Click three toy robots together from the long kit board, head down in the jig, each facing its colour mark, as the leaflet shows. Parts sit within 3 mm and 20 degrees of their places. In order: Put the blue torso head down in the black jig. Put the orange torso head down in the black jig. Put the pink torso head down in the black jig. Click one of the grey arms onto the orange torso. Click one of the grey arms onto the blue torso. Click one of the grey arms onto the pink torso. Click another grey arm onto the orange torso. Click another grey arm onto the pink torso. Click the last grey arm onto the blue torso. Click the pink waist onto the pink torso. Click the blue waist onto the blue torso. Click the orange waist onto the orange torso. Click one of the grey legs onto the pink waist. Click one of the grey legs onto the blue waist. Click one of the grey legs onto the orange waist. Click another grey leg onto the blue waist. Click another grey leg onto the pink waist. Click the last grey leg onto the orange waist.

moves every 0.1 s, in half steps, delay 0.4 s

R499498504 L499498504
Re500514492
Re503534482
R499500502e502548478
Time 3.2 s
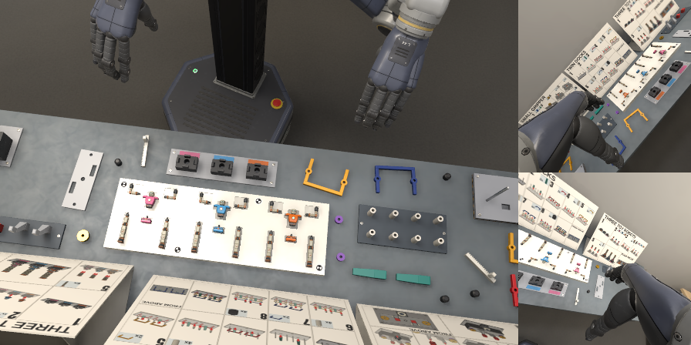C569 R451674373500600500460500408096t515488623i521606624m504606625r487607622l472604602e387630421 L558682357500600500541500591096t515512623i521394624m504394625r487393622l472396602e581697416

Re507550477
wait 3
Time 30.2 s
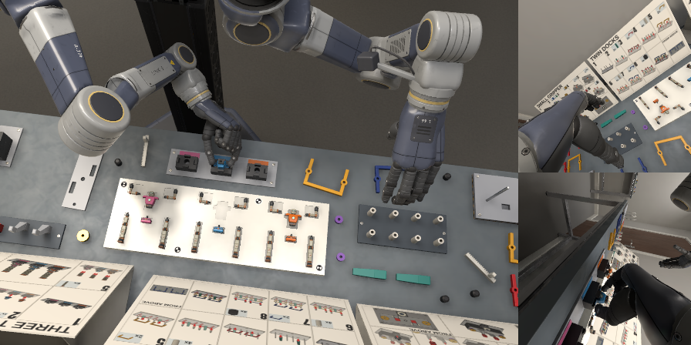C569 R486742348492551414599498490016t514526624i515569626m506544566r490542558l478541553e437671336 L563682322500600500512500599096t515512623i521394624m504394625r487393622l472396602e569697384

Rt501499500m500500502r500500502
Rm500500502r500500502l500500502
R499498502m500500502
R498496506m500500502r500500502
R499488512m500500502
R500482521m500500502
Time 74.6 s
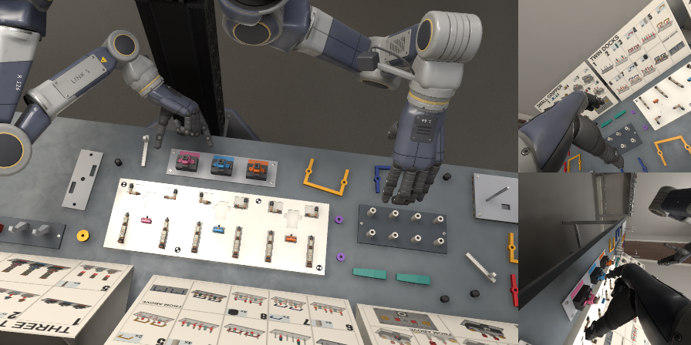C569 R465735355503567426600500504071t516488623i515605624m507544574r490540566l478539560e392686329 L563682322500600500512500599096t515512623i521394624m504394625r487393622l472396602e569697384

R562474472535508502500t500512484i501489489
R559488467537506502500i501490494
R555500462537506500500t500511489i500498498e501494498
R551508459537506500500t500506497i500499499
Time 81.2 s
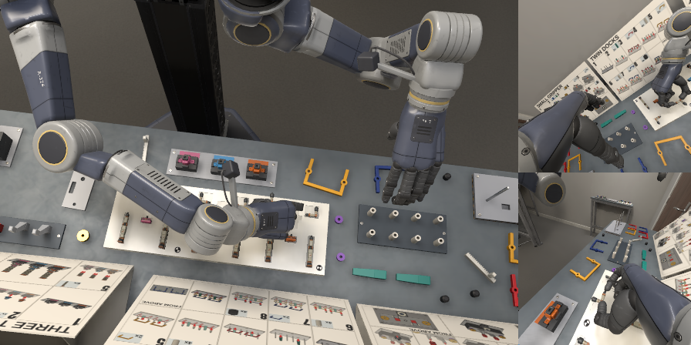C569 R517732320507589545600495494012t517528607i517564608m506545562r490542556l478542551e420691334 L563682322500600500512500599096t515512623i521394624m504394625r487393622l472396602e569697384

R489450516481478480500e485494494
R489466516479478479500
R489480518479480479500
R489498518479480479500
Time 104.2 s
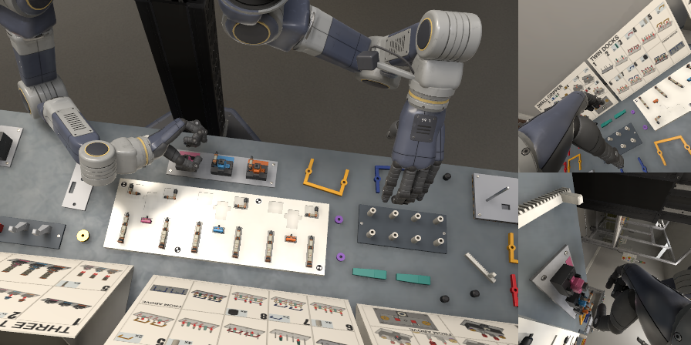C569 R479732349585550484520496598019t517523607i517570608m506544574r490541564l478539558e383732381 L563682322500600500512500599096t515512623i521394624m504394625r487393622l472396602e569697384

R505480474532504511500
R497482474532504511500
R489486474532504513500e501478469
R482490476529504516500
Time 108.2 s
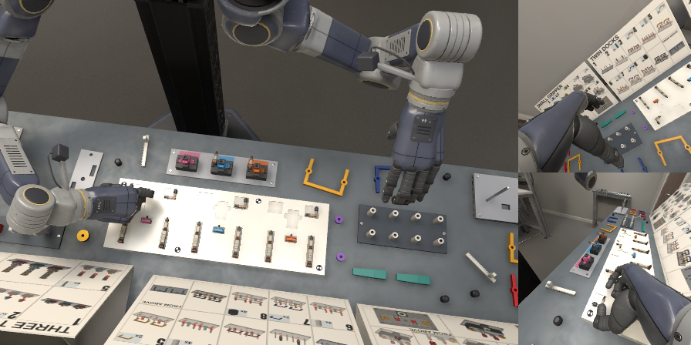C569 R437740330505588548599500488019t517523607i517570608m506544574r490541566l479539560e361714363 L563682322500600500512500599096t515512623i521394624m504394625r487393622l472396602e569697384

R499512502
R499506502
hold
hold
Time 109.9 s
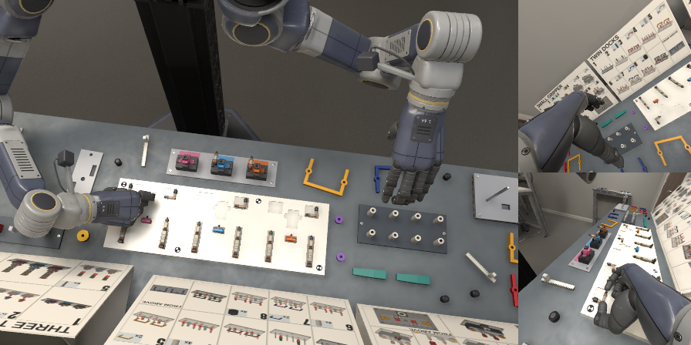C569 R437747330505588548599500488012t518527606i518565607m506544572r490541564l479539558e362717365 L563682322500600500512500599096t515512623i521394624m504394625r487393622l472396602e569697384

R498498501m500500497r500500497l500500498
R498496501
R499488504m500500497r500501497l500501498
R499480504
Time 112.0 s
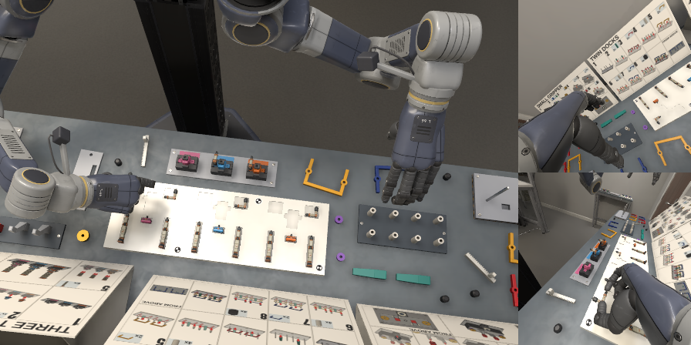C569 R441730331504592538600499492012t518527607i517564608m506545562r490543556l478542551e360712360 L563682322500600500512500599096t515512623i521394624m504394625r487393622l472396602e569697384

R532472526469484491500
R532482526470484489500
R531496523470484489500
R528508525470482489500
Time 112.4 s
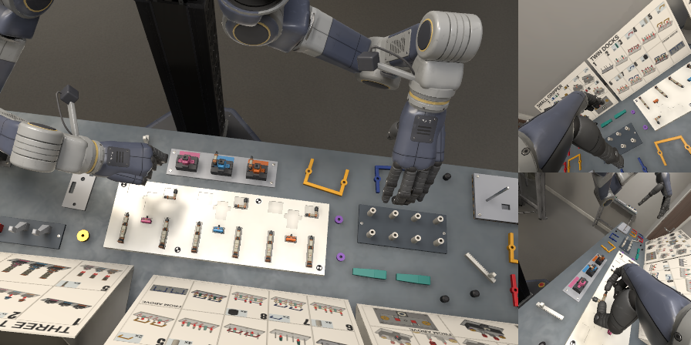C569 R450715335505599514600494503012t518527607i517564608m506545562r490543556l478542551e362706352 L563682322500600500512500599096t515512623i521394624m504394625r487393622l472396602e569697384

R526516524470482489500
R523522523469482491500
R519526522469482491500
R517526521469482491500
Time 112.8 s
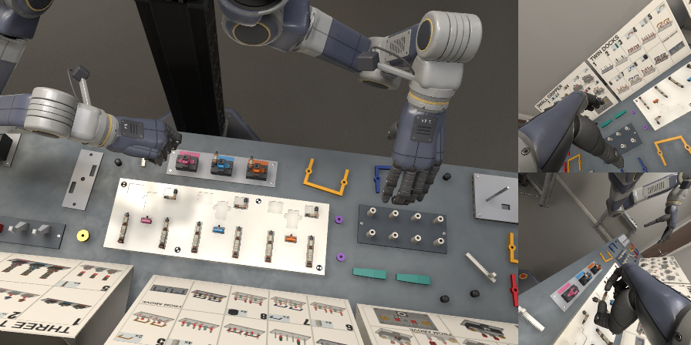C569 R458711339512599492598490516012t517528607i517565608m506545562r490543556l478542551e364705349 L563682322500600500512500599096t515512623i521394624m504394625r487393622l472396602e569697384

R513522520471482492500
R510516517471480492500
R508508517472478490500
R505502518474478490500
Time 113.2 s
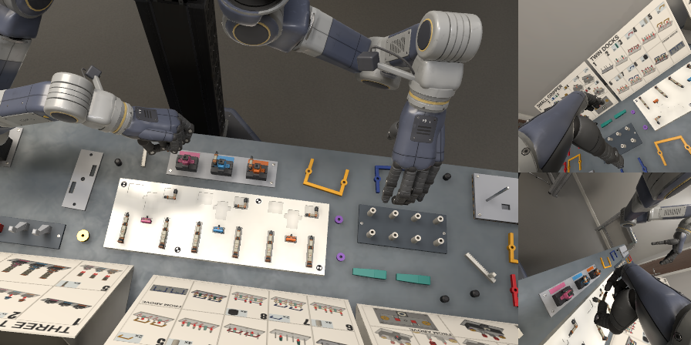C569 R464715343521594472594489533012t517528607i517565608m506545562r490543556l478542551e365710354 L563682322500600500512500599096t515512623i521394624m504394625r487393622l472396602e569697384

R503496518476476489500
R501492517478474490500
R499490516478474490500e474488511
R498490516480472488500
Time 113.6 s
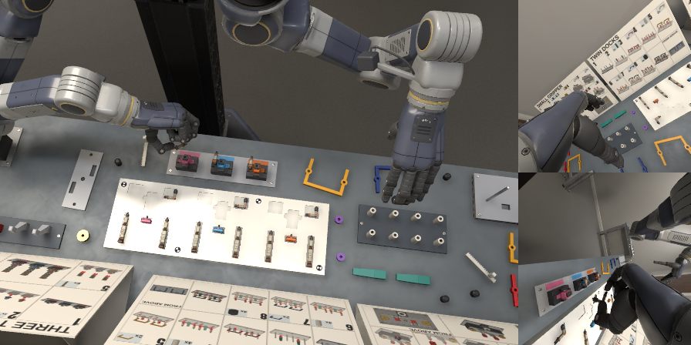C569 R467719346532584456587492549012t517528607i517565608m506545562r490543556l478542551e363715361 L563682322500600500512500599096t515512623i521394624m504394625r487393622l472396602e569697384

R496492513485470487500
R495498511485470487500
R491506510487468488500
R490512507489468487500
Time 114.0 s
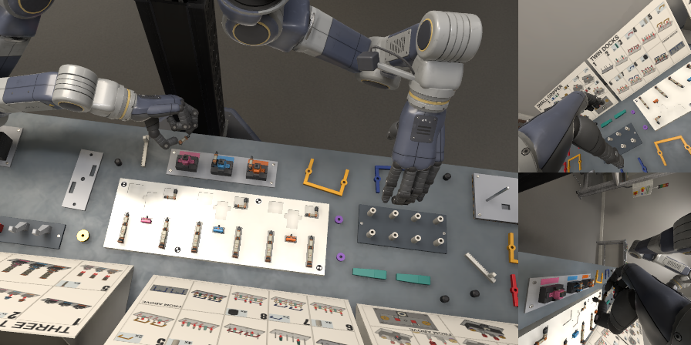C569 R468717349547572449576496565012t517528607i517565608m506545562r490543556l478542551e358714365 L563682322500600500512500599096t515512623i521394624m504394625r487393622l472396602e569697384

R488520505489468487500
R484526504489466488500
R483532501490466491500
R482538499492466491500
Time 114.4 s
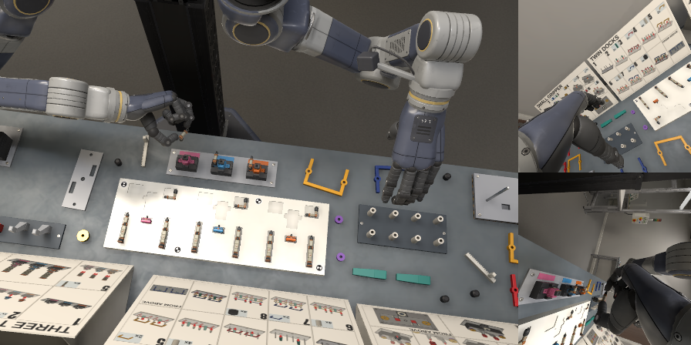C569 R468716352565561455558498581012t517528607i517565608m506545562r490543556l478542551e353712368 L563682322500600500512500599096t515512623i521394624m504394625r487393622l472396602e569697384

R480542496493464494500
R479544494495466496500
R481538493495470496500e509494476
R485532494496476499500
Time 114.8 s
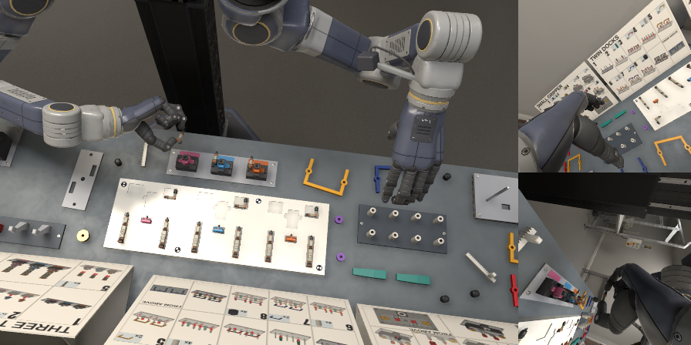C569 R466721353580552469536500593012t517528607i517565608m506545562r490543556l478542551e351713373 L563682322500600500512500599096t515512623i521394624m504394625r487393622l472396602e569697384

R492534498
R499534502
R501526502
R501516502
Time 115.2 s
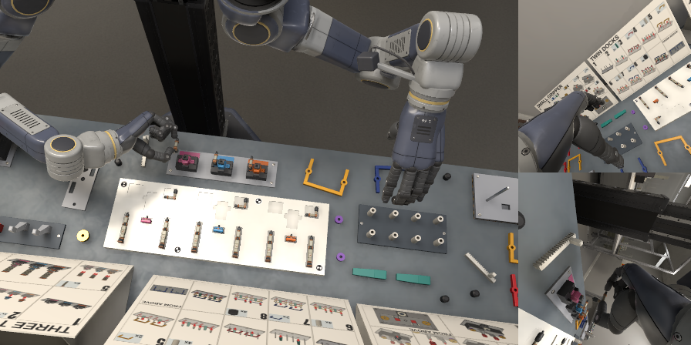C569 R462730352587547488512503599012t517528607i517565608m506545562r490543556l478542551e353713371 L563682322500600500512500599096t515512623i521394624m504394625r487393622l472396602e569697384

R499508502
R498504501
R498502501
Rt498507496
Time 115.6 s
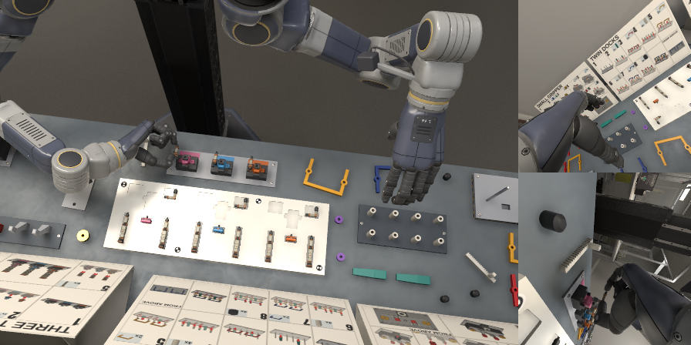C569 R461737352588547492507504600012t517528607i517565608m506545562r490543556l478542551e354714371 L563682322500600500512500599096t515512623i521394624m504394625r487393622l472396602e569697384

hold
hold
hold
R503500503504502501500
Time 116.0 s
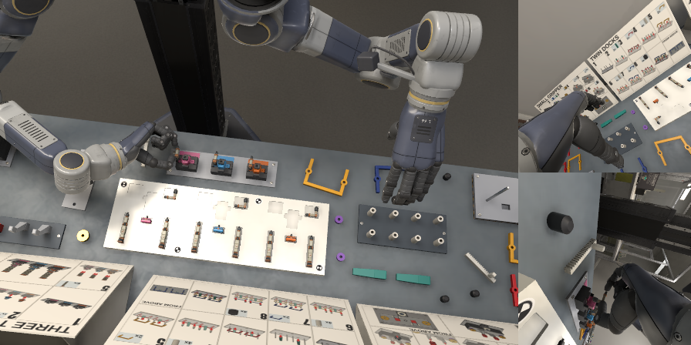C569 R461739351588548492507504600012t517528607i517565608m506545562r490543556l478542551e355715371 L563682322500600500512500599096t515512623i521394624m504394625r487393622l472396602e569697384

R506502502508506502500
R504504501
R499504502502502499500
R499504502
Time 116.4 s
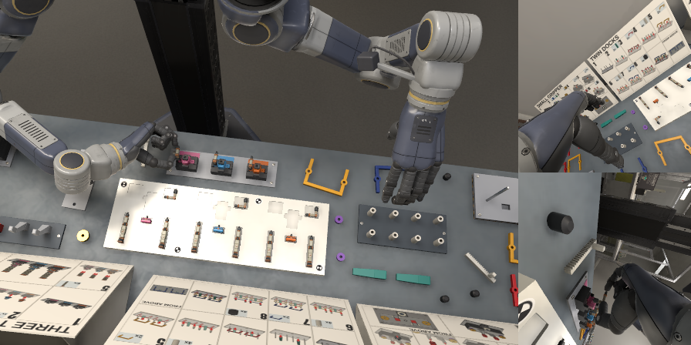C569 R462739351588548492507504600012t515528607i517565609m506545562r490543556l478542551e355715371 L563682322500600500512500599096t515512623i521394624m504394625r487393622l472396602e569697384

R499506502500500500500
R499506504
R499506504
R499504502
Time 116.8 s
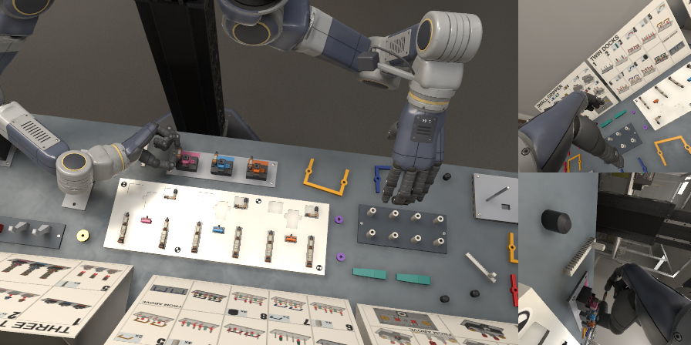C569 R463739351587549491510500600012t515528607i517565609m506545562r490543556l478542551e355715371 L563682322500600500512500599096t515512623i521394624m504394625r487393622l472396602e569697384

Rt502506497i502490495
R500502500
hold
R500498500
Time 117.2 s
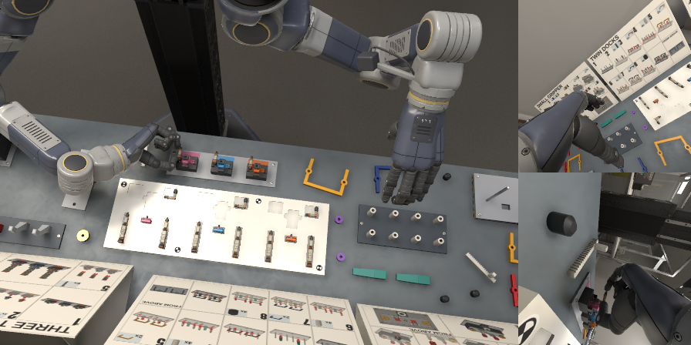C569 R463741352587549491510500600012t515528606i517565609m506545562r490543556l478542551e356716372 L563682322500600500512500599096t515512623i521394624m504394625r487393622l472396602e569697384

R500494500e496494493
R499494502
R499494502
hold
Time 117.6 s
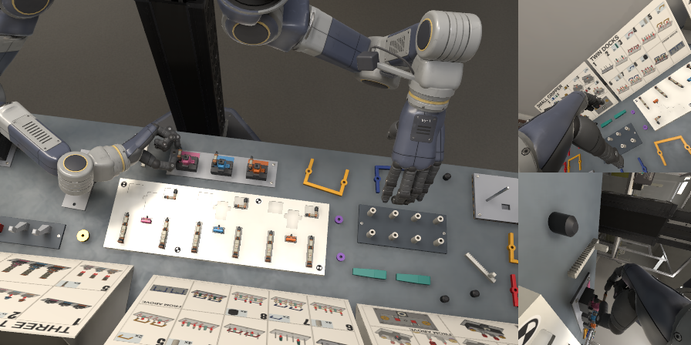C569 R463741352587548492510500600012t515528606i518565609m506545562r490543556l478542551e356716372 L563682322500600500512500599096t515512623i521394624m504394625r487393622l472396602e569697384

hold
R497498503
hold
hold
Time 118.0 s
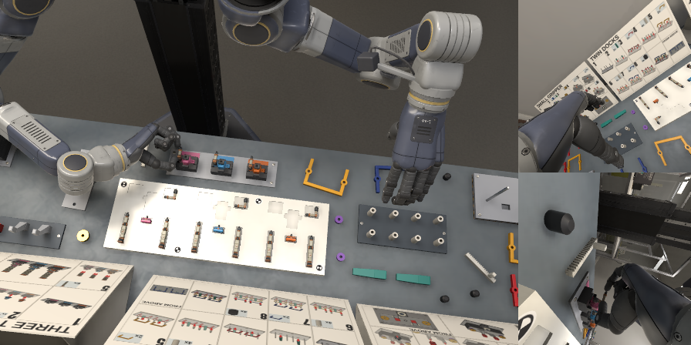C569 R463740351587549492510500600012t517528607i518565609m506545562r490543556l478542551e355715371 L563682322500600500512500599096t515512623i521394624m504394625r487393622l472396602e569697384

hold
R499502502t500503499i501495498
R499504502t500500499i500499500
R498504501t500498500i500502500
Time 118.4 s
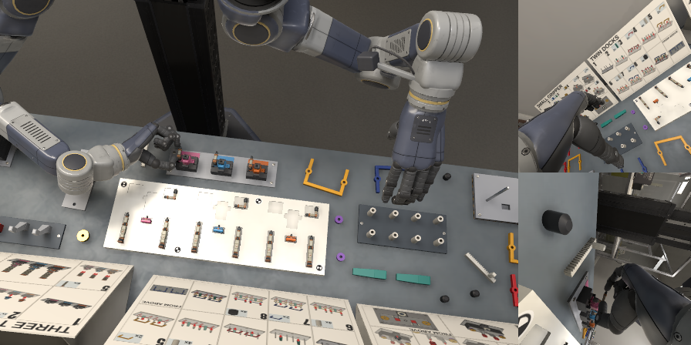C569 R463740352587549492510500600012t517528607i518565609m506545562r490543556l478542551e355715371 L563682322500600500512500599096t515512623i521394624m504394625r487393622l472396602e569697384

R498502501t500497501i500503500
Rt499495500i499505500
Rt500497500i499505500m500499505r500500503l501498502
R497498503i499503499m500499506r500499504l500499503
R495496503m500500506r500498507l501498506
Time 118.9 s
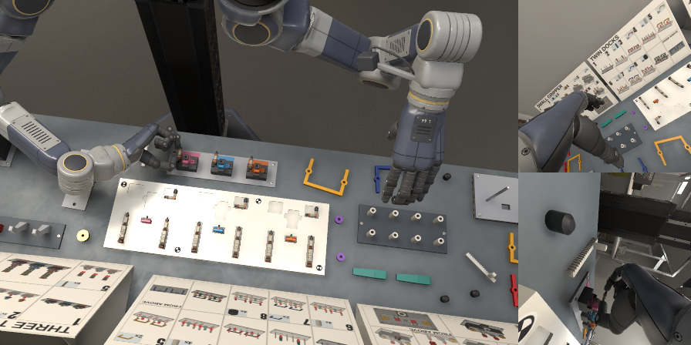C569 R463740351587549492510500600012t517527606i518565609m506545562r490543556l478542551e355715371 L563682322500600500512500599096t515512623i521394624m504394625r487393622l472396602e569697384

R489490503m500500506r500499504
R480482505m500500506r500501504l500500502
R472474504r500500502l500500502
R467468505r500500502
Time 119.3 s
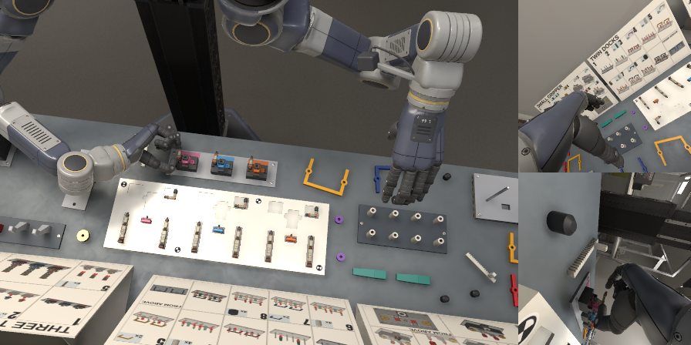C569 R463740352587549491510500600019t516523607i517570608m506544566r490542558l478540553e355715371 L563682322500600500512500599096t515512623i521394624m504394625r487393622l472396602e569697384

R475468501502504499500l501499503
R486472498505506497500r500499501
R493476496505506497500r500499501e491492502
R495478496503506497500r500499501
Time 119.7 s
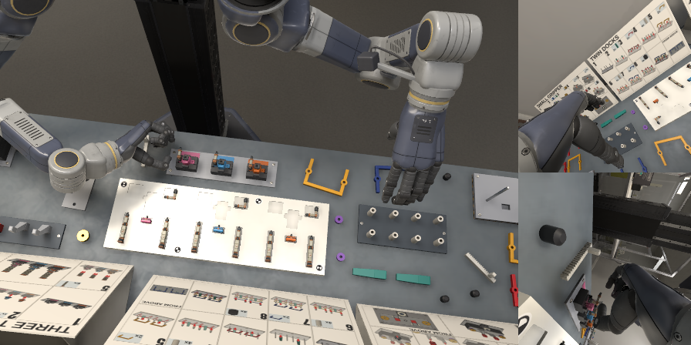C569 R459737352587549491510500600019t516523607i517571608m506544573r490542563l478540557e353714373 L563682322500600500512500599096t515512623i521394624m504394625r487393622l472396602e569697384

R495486496502504499500
hold
hold
hold
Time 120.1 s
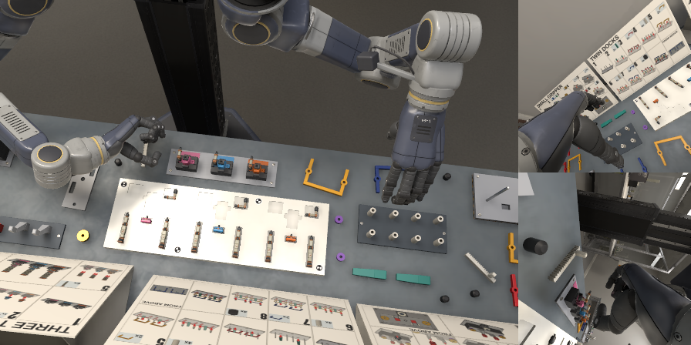C569 R455730351587548490513497599019t516523607i517571608m506544574r490541565l479539560e350712375 L563682322500600500512500599096t515512623i521394624m504394625r487393622l472396602e569697384

B499502498
B495508493
B490516487
R505498505 B485524480
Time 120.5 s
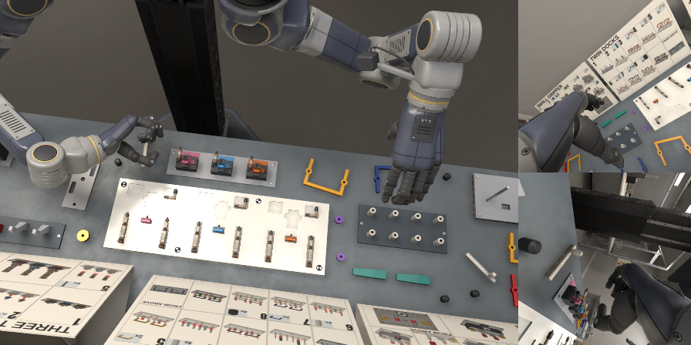C569 R455729351587547489515496599019t516523607i517571608m506544574r490540566l479539560e349712375 L563682322500600500512500599096t515512623i521394624m504394625r487393622l472396602e569697384

B481532473
B477539467
B474545462
B471550458
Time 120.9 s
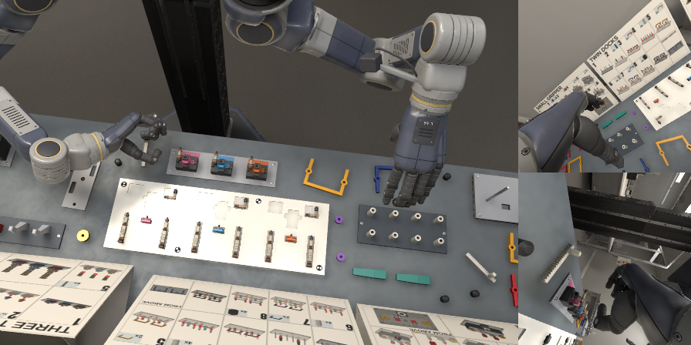C569 R457729353587547486518496598019t516523607i517571608m506544574r490540566l479539560e352712379 L564682321500600500515500599096t515512623i521394624m504394625r487393622l472396602e572697384

B469554455
B467557452
B467558451
B467559451
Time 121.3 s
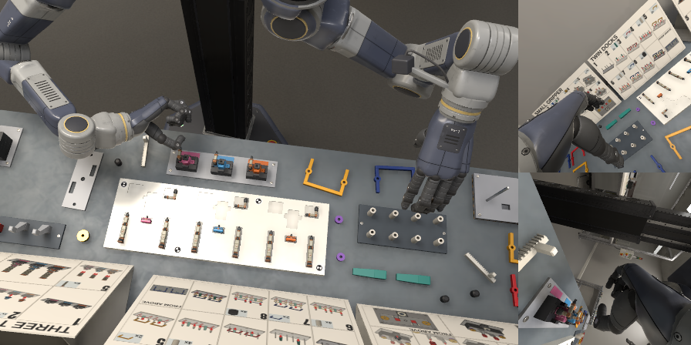C569 R471729361585547477528496596019t516523607i517571608m506544574r490540566l479539560e367712397 L574682318500600500526500597096t515512623i521394624m504394625r487393622l472396602e586697380

B467558452
B468555453
B470551456
B473547460
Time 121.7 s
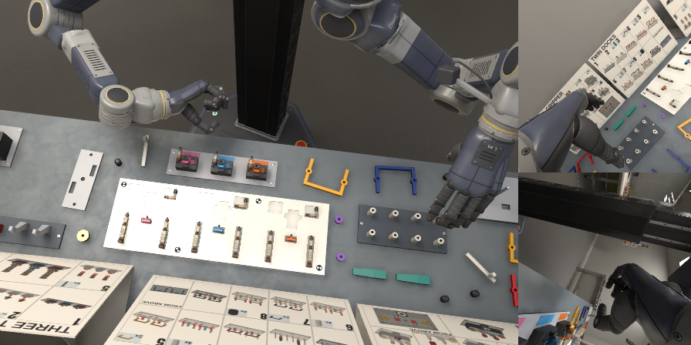C569 R490729369581547465542496591019t516523607i517571608m506544574r490540566l479539560e392712420 L586682312500600500539500592096t515512623i521394624m504394625r487393622l472396602e606697371

B476541465
B480534471
B484527477
B488519484
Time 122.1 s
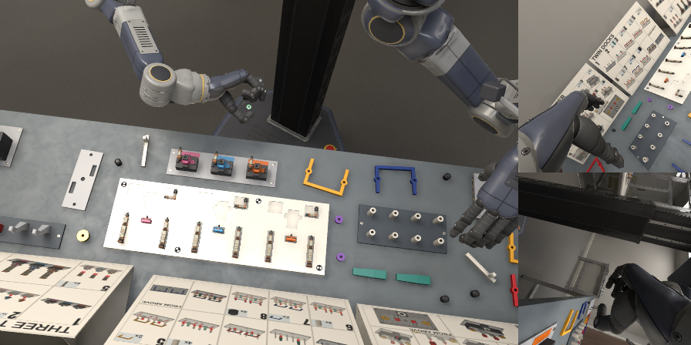C569 R510729374575548454554496584019t516523607i517571608m506544574r490540566l479539560e420712439 L596682304500600500552500585096t515512623i521394624m504394625r487393622l472396602e625697360

B493511491
hold
hold
hold
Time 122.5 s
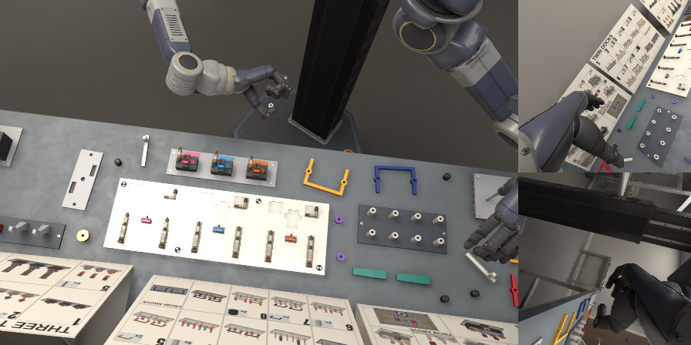C569 R521729376571548448561496579019t516523607i517571608m506544574r490540566l479539560e439712449 L602682298500600500559500581096t515512623i521394624m504394625r487393622l472396602e636697351

hold
hold
hold
hold
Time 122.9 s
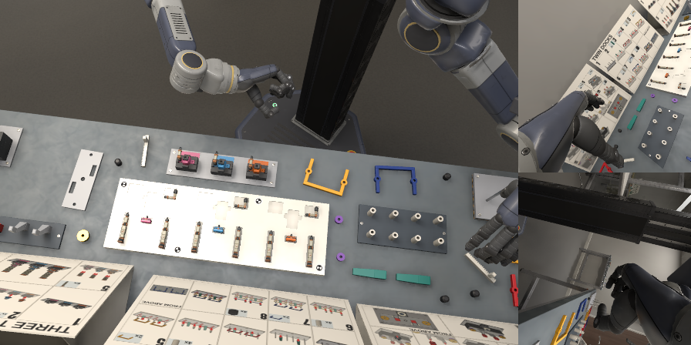C569 R522729376570547447562496578019t516523607i517571608m506544574r490540566l479539560e443712450 L602682298500600500560500580096t515512623i521394624m504394625r487393622l472396602e638697349

hold
hold
Li499500500m500504500
Li498500500m500524497r500516501l500505502
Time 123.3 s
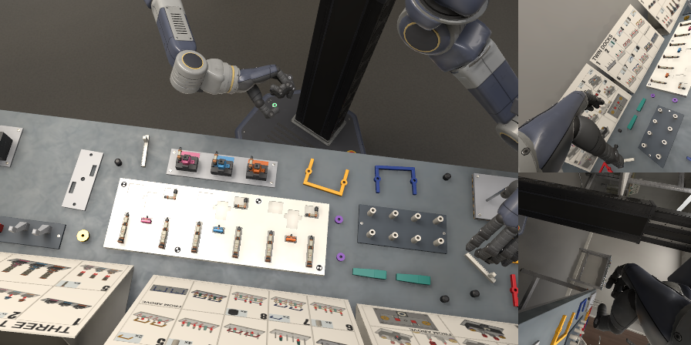C569 R523729376570548447562496578019t516523607i517571608m506544574r490540566l479539560e443712450 L602682298500600500560500580096t515512623i521394624m504394625r487393622l472396602e638697350

Li496500500m501551480r500543492l502529507
Li495500500m502556456r502563465l506558492
Lm502536456r503550448l507559464
Lm501513472r503524456l505535455
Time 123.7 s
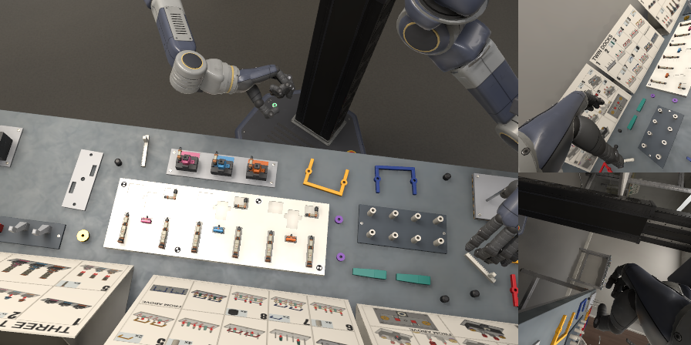C569 R522729376570547447562496578019t516523607i517571608m506544574r490540566l479539560e443712450 L602682298500600500560500580096t515512623i521394624m504396625r487393622l472396602e638697350

Lm501503491l501509468
Lm500501495l500500488
L499498502t500498501i500502501r500499496l501500494
L490502485498500499500t500490501i500511501e506490502
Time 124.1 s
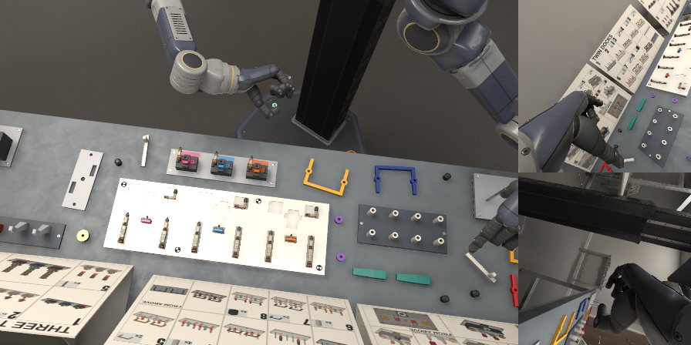C569 R522729376570547447562496578019t516523607i517571608m506544574r490540566l479539560e443712450 L602682298500600500560500580072t515512623i516396624m506455582r490460581l479460584e638697350

L478506460496500499500t500489501i500512501l500499497e507484496
L468512437494500498500t500486501i500512497e494486477
L456516421494502498500i500510489e478492460
L445518416492504498500t500495499i501512482e471492454
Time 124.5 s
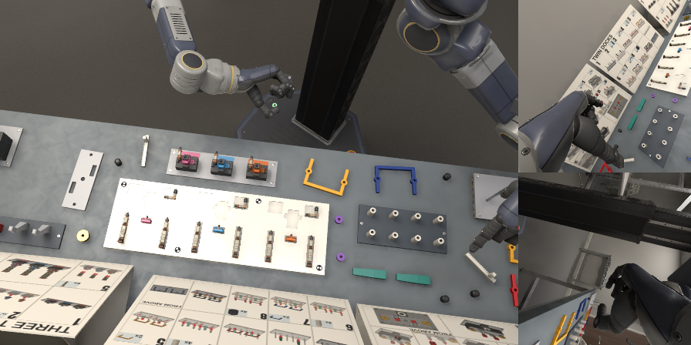C569 R522729376570547447562496578019t516523607i517571608m506544574r490540566l479539560e443712450 L602682297500600500560500580070t515512623i515398625m506456575r491460568l479462562e638697349

L440520418493506496500t500499497i501510485
L434522427493510496500t500496493i501510492
L426524437491514495500t501490486i500504498
L416528466493520496500t500489484i500505500
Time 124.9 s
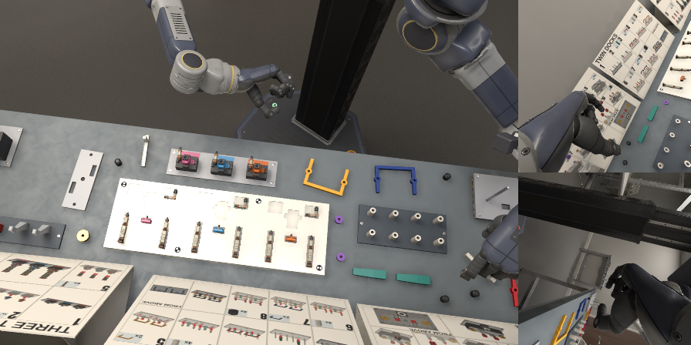C569 R522729376570547447562496578019t516523607i517571608m506544574r490540566l479539560e443712450 L594685282501600497561502579045t515496626i516416619m506456575r490460566l479461560e637694345

L408532501497528495500t500490487i500503500
L417532537504532495500t500491494e477512487
L430530563507534496500t500499500i501504499m500500499l500500499e485514496
L441532575511534497500t500501500i500501500l501500500e485518500
